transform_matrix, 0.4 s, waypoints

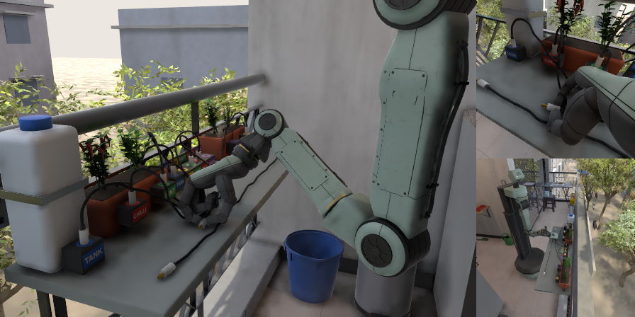R 424 143 1, -26 41 -88, 85 53 0, 0, tips 23 42 128, 25 68 131, 8 52 78, -13 50 70. Base. Camera -155 613 371, 68 -68 -28, -70 -71 0
matrix: -0.466 0.847 -0.255 0.424 0.744 0.531 0.406 0.143 0.480 -0.001 -0.877 0.001; gripper: 0.000; thumb: 0.023 0.042 0.128; index: 0.025 0.068 0.131; middle: 0.008 0.052 0.078; ring: -0.013 0.050 0.070
base: 0.000 0.000 0.000

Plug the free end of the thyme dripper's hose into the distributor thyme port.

matrix: -0.607 0.776 -0.172 0.430 0.716 0.628 0.307 0.139 0.346 0.063 -0.936 0.036; gripper: 0.001; thumb: 0.024 0.052 0.124; index: 0.027 0.058 0.125; middle: 0.008 0.054 0.076; ring: -0.013 0.051 0.068
base: 0.000 0.000 -0.001
